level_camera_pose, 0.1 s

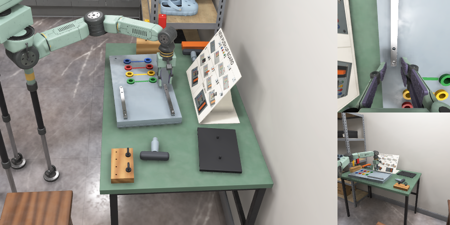R 51 1121 1578, 1 100 0, -98 1 -18, 37. Base. Camera 1197, 4 64 77, 100 -6 0
R513780644501600500402501482037 B500500500

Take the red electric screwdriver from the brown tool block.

R513775648506600497405505468058
